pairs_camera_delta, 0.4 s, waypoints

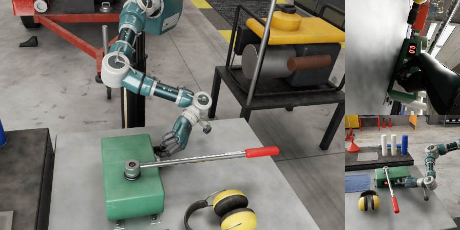R -43 122 1063, -86 50 13, 17 52 -84, 0, tips 14 41 123, 24 44 122, 8 62 125, -10 42 56, -22 42 51. Camera 1660, 7 -81 -59

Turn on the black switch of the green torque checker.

position x=+1 y=+0 z=-4 rotation rx=-13.0 ry=+5.3 rz=-6.1 grip=+1 thumb thumb_x=+6 thumb_y=+31 thumb_z=-16 index index_x=-4 index_y=-6 index_z=-3 middle middle_x=-3 middle_y=-18 middle_z=-8 ring ring_x=+0 ring_y=+0 ring_z=+0 little little_x=+1 little_y=-1 little_z=+0
